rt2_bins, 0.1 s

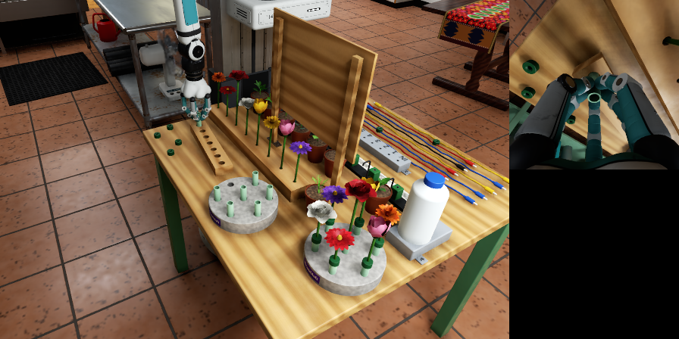R 114 -313 873, 0 1 -100, 100 -3 0, 13, tips 0 -13 147, 13 -4 146, 8 12 148, -9 13 147, -14 -5 146. Base. Camera 1276 -750 1578, -68 40 -61, 50 87 1

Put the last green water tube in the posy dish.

0 128 128 137 128 128 128 255 128 128 128 128 128 128 128 128 128 128 128 128 128 128 128 128 128 128
